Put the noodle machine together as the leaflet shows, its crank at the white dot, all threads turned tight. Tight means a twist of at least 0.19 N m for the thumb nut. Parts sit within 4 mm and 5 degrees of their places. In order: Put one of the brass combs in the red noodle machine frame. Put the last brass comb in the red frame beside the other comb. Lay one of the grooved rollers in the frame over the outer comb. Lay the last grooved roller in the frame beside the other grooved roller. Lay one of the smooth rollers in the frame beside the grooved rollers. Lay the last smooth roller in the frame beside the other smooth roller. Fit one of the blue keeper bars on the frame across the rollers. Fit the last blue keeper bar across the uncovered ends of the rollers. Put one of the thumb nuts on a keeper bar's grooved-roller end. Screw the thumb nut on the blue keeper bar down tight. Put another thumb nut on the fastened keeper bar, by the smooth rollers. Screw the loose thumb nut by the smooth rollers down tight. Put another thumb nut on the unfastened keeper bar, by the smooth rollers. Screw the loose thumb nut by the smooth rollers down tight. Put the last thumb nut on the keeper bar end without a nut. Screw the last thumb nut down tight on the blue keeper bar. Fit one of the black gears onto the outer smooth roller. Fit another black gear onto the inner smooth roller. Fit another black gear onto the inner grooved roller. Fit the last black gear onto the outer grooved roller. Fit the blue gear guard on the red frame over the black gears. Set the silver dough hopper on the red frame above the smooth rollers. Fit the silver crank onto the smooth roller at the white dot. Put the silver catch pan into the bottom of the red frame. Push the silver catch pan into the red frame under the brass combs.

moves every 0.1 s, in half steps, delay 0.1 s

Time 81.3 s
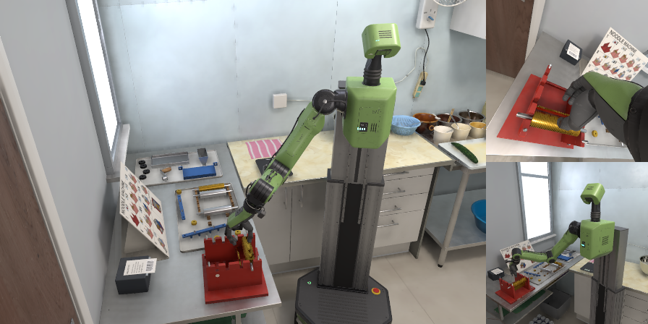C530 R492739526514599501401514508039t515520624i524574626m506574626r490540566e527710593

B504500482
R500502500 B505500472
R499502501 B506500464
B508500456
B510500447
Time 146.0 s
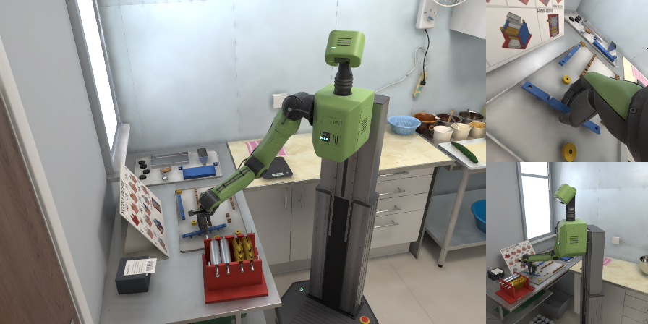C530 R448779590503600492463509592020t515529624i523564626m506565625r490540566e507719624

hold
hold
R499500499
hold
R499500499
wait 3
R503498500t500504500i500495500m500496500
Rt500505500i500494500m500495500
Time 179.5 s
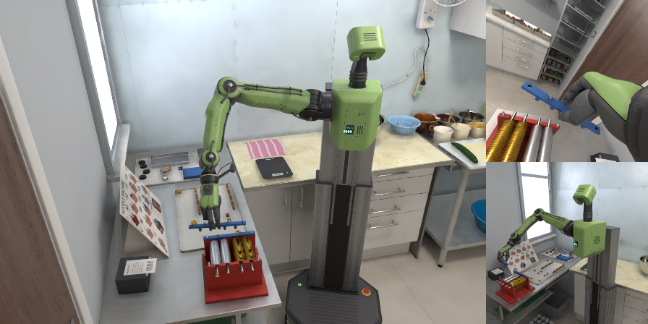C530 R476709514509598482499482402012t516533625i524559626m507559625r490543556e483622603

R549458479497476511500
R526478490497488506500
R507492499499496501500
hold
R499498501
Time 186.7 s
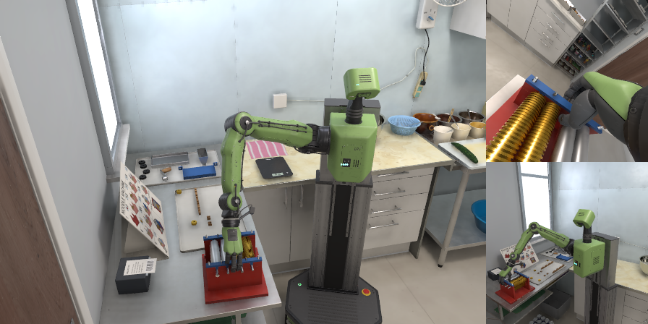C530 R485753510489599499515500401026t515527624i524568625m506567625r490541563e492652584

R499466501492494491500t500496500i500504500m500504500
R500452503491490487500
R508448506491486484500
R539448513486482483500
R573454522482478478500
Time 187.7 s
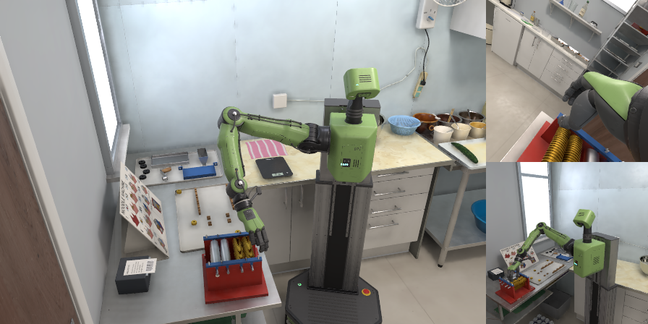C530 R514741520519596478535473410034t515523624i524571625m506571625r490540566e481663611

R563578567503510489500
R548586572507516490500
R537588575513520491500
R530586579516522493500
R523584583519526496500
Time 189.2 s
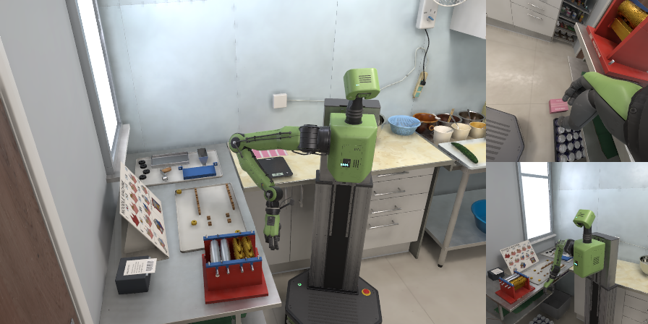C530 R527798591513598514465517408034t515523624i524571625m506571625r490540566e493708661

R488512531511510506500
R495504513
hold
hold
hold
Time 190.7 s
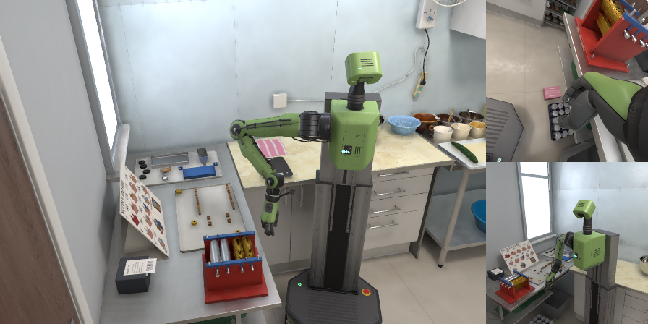C530 R525782597511597520459523412034t515523624i524571625m506571625r490540566e492689660

R501454501e499456499
R500454500e500456500
R500452500e497454497
R499454501e499454499
R500454503e499454499
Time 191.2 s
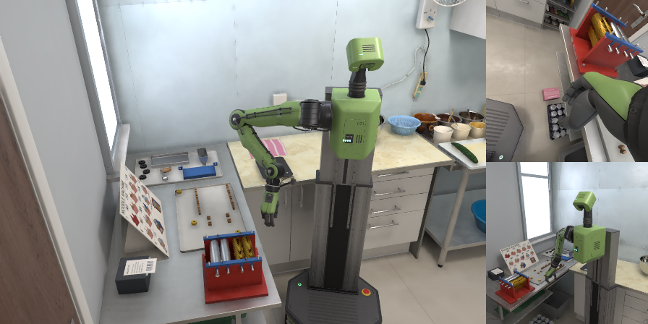C530 R525769597511597520459523412034t515523624i524571625m506571625r490540566e492676660

R501456501e501458501
R501456501e501458501
R500454500e500456500
R500452500e497454497
R500454500e499454499
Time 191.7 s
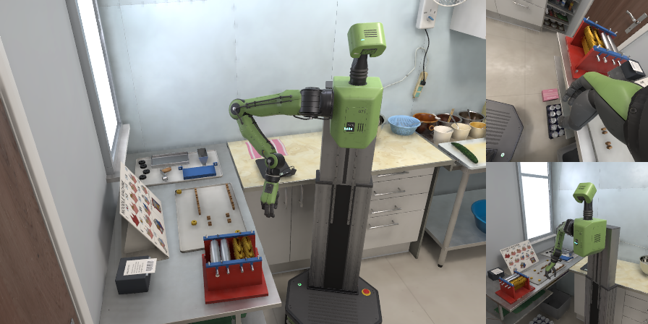C530 R525757597511597520459523412034t515523624i524571625m506571625r490540566e492664660

R500460503e505460506
R500468503e518472519
R500478500e514484515
Re504492504
hold
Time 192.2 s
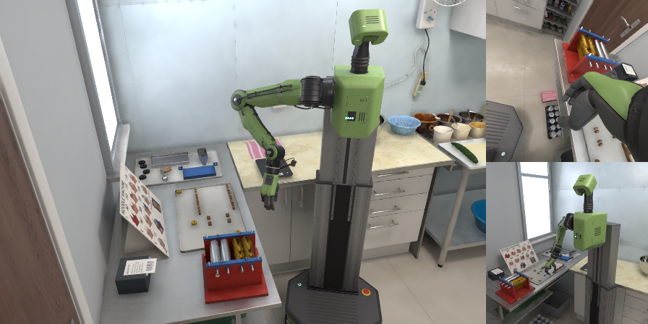C530 R525750598511598519459522412034t515523624i524571625m506571625r490540566e494657663

hold
R501498499
hold
R500500500
R486508494499498501500
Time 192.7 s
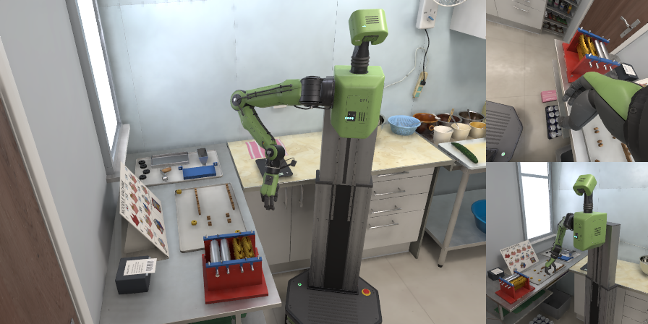C530 R525750597511598519459522412034t515523624i524571625m506571625r490540566e494657662

R466522488497498503500
R441534481496496504500
R420542476493496504500
R406544473491496505500
R398542475490498507500
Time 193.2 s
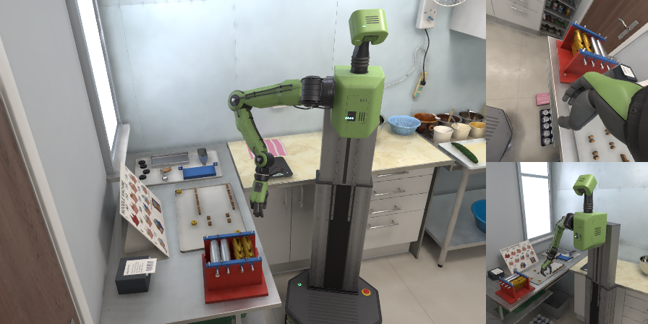C530 R507759592507599514461516409034t515523624i524571625m506571625r490540566e491657657

R399540480487502507500
R407540486486506505500
R432540492486508505500
R462538497489510505500
R486526500494508505500
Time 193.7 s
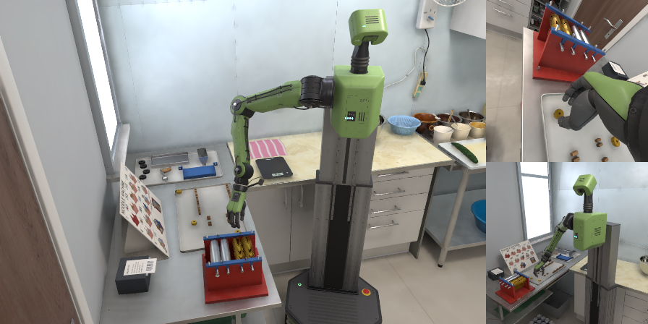C530 R486769589503600503456504410034t515523624i524571625m506571625r490540566e496666659

R497510497
R500502497499502501500
hold
hold
R500510500499504501500
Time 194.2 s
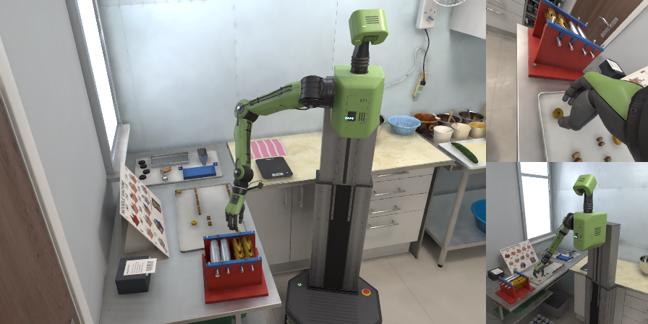C530 R485771588502600502454503411034t515523624i524571625m506571625r490540566e498669660

R500524500497510503500
R501532499497510503500
R501532499497510503500
R500530500499508501500
R500528500499506501500
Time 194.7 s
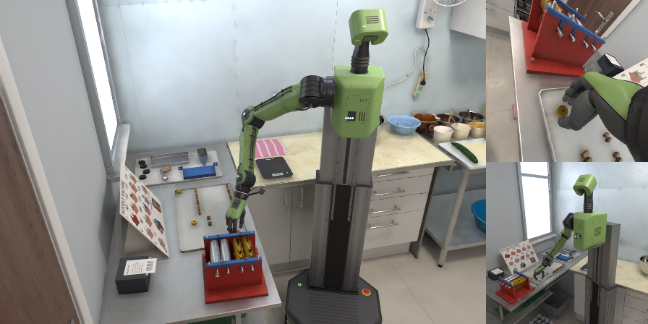C530 R485778588500600500447500415034t515523624i524571625m506571625r490540566e507680662

R501518499
R501506499500502500500
hold
Rt500501500i500498500m500498500
Rt500504500i500495500m500496500
Rm500496500
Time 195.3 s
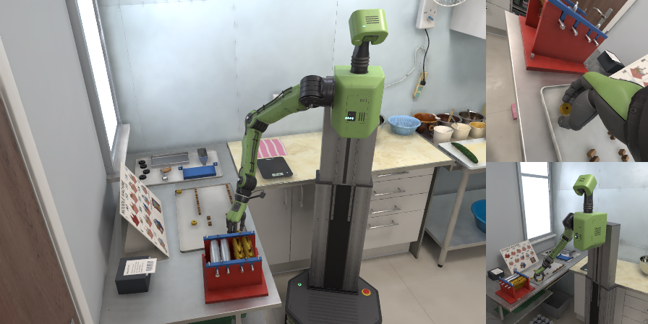C530 R486781588500600500445500416032t515523624i524571625m506570625r490540566e509682662

Ri500495500m500496500
Rt500503500i500495500m500496500
Ri500495500m500496500
Rt500503500i500495500m500496500
Rt500500501i500495500m500495500
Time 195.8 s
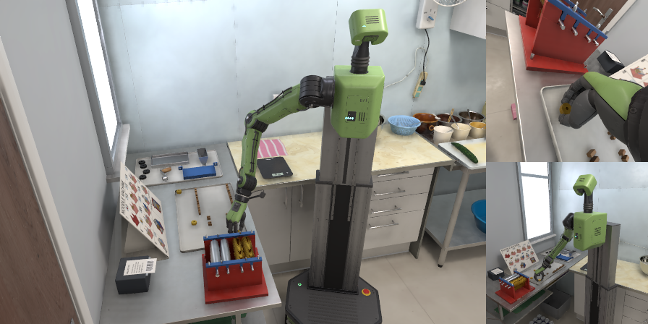C530 R486781588500600500445500416021t515528624i524563626m506564625r490540566e509682662

Rt500501500i500499500m500499500
Rt501507499i499498499m500498499r500500498
Rt501512497i499497498m500497498r500500497
Ri499496498
R500500500t501512497i499493498m500494498r500500497
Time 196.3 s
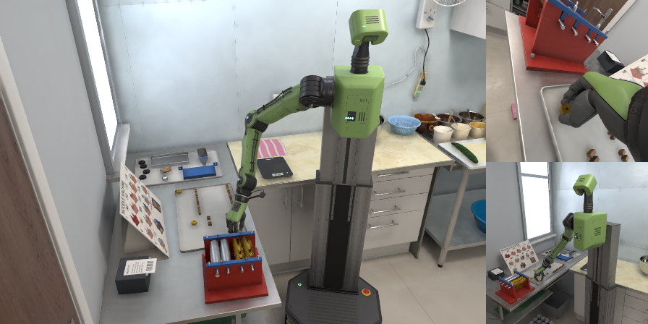C530 R486781588500600500445500416018t515529624i524562625m506563625r490540563e509682662

Rr500500497
hold
R500498500r500500497
R500486500500496500500
R500470500501492499500
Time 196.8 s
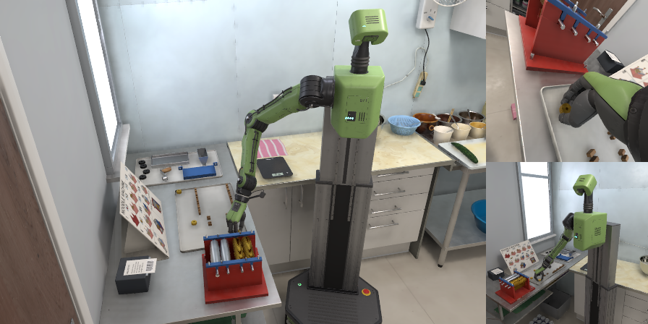C530 R485780588500600500446500416018t515529624i524561625m507563625r490540559e508681662

R500458500501490499500r500501498
R501454499503486497500
R508444488503472497500
R516434474502456496500r500501499
R523434460500442494500
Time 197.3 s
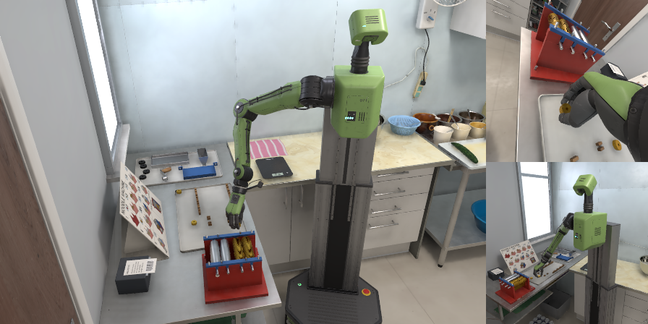C530 R487766586502600502467503406018t515529624i524561625m507563625r490542557e493662657

R527438450497434494500
R530442447496430496500r500501499
R530444447496428496500
R530444447496428496500
R530444447496428496500
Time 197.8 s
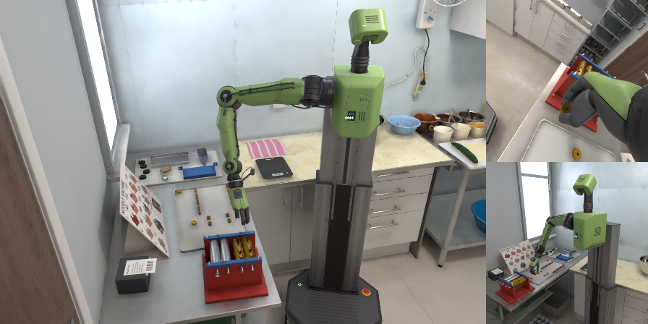C530 R495750572505600501531500405018t515529624i524561625m507563625r490543556e479642633

R530440447494428497500
R530438447494428497500
R531434449494428497500
R530432450494430497500
R530426450494430500500
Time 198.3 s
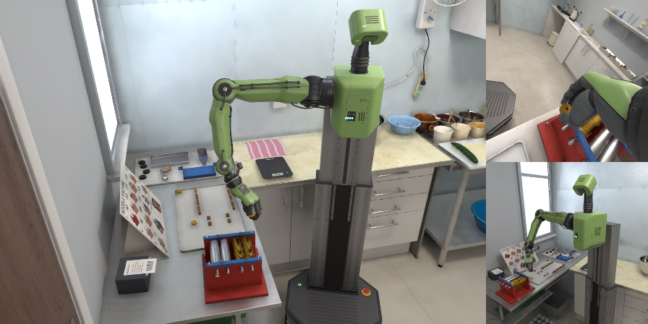C530 R503733558507600500584495446018t515529624i524561625m507563625r490543556e479625605

R530426450497430500500
R530426453497432500500
R530430456499436501500
R524440467499448501500
R516456477500462500500
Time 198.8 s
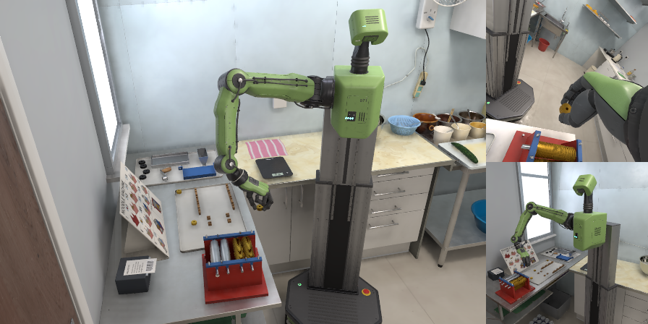C530 R511715545505600502600495503018t515529624i524561625m507563625r490543556e491609580

R509476489500480500500
R503492497
R499498501500500500500
hold
hold
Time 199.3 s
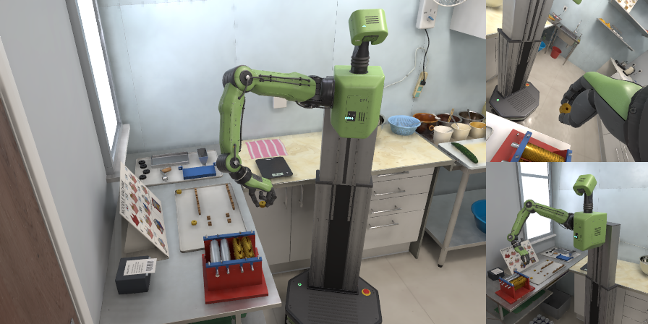C530 R511711544505600502599494512018t515529624i524561625m507563625r490543556e493607577

B507500501
B522500504
B537500509
R498504486 B546501515
B547501516
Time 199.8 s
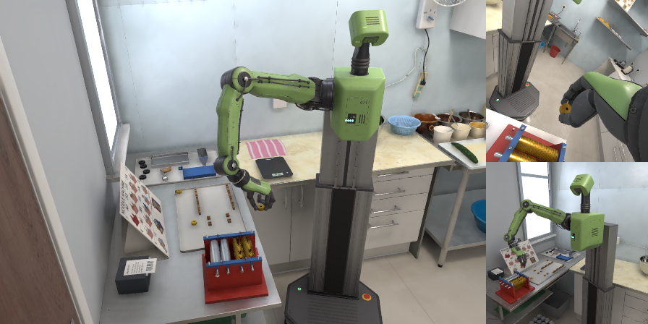C530 R510711531505600502599494512018t515529624i524561625m507563625r490543556e491607563

B541501513
B527501509
Rt500512497i499495499
hold
Rt500511497m499495498
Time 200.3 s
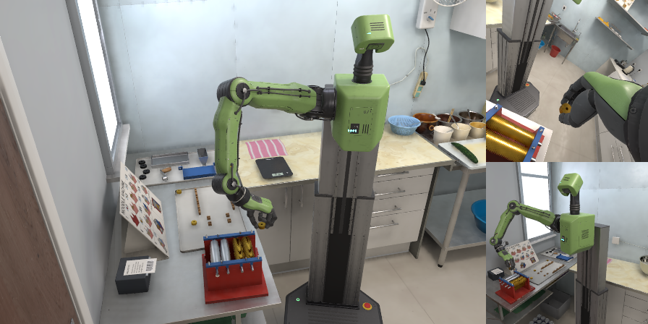C530 R510711515505600503599495515018t515529624i524562626m507563625r490543556e491607547

Rt500508498i500496499m499496499
hold
hold
Rm500495498
hold
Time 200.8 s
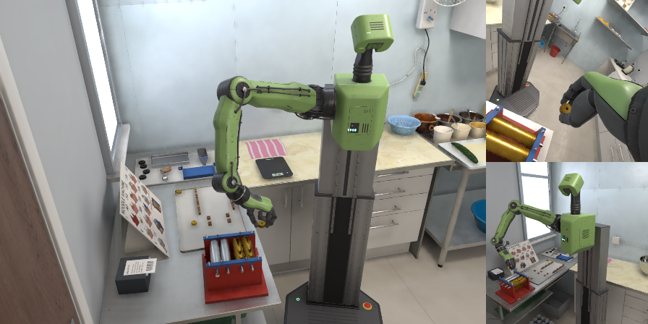C530 R510712515505600503599494515018t515529624i524562626m506563626r490543556e491607548

hold
hold
R500502497 B500500500
R500510497e500510500
R501524501e500526500
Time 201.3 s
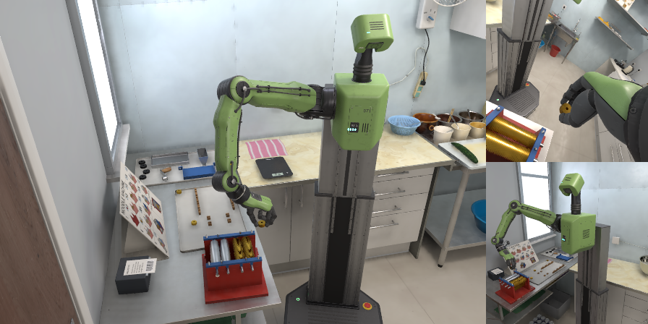C530 R510712516505600502599495515018t515529624i524561626m506563626r490543556e491607548

R501540501e500538500
R500552500e500546497
R500554497e500548497
R500548497e501544499
R501546499e500544500
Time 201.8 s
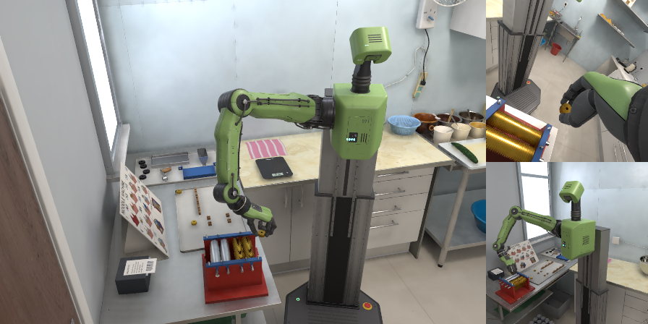C530 R510725516504600502599495515018t515529624i524561626m506563626r490543556e491619548

R501544499e500544500
R501544499e500544500
R500544497e500542500
R500536497e500540503
R501522499e500526503
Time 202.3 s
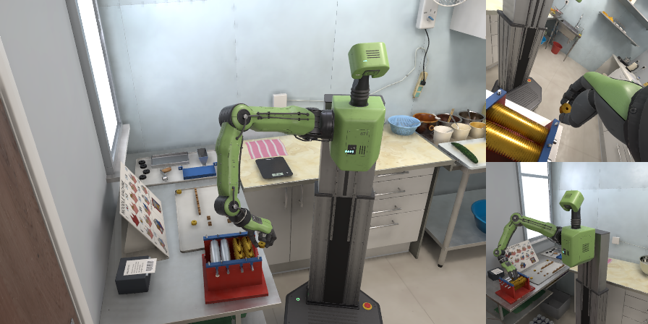C530 R510737516505600502599495515018t515529624i524561626m506563626r490543556e491632548

R501506499
hold
hold
hold
hold
R488502492499510501500
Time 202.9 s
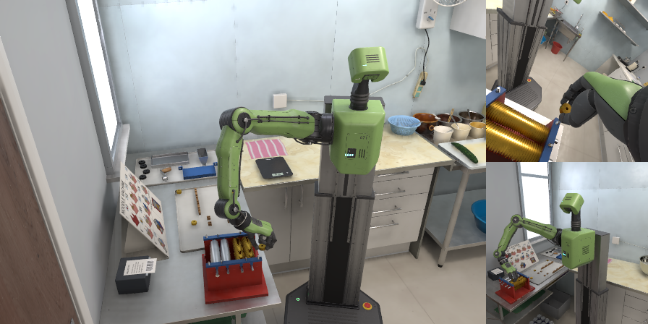C530 R510737516505600502599495515018t515529624i524561626m506563626r490543556e491633548

R476504486496520504500
R482516489494520508500
R494526497495514510500
R501520501
R503508500498502504500
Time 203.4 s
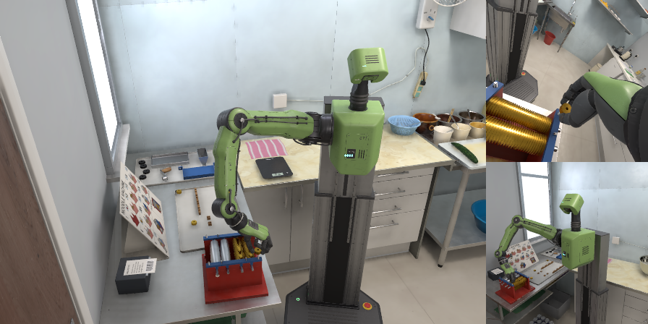C530 R506741514500600499600500501018t515529624i524561626m506563626r490543556e488635551

hold
hold
hold
hold
R500504500499498501500i498495498
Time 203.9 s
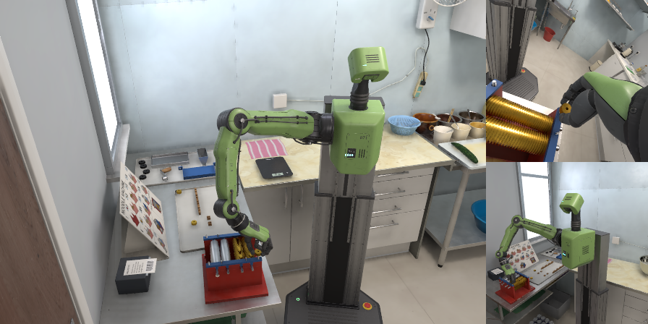C530 R506742514498600498600502501018t515529624i524561626m506563626r490543556e489634551

R500508500499496501500
R500510500500492503500
R501510499498486504500
R501512499500476503500
R500514500501470501500t501510497i500496499
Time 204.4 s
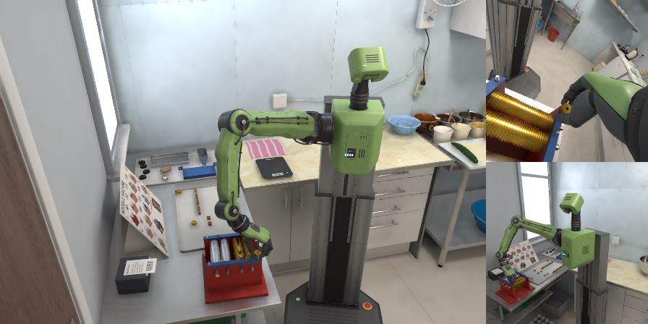C530 R507744514496600497599504510018t515529624i523561625m506562625r490543556e491635546

R500512500501480501500t501512497
Rt501510497
R500500500500498500500t500508498
R500498500t500508498i499494499
Ri499495499
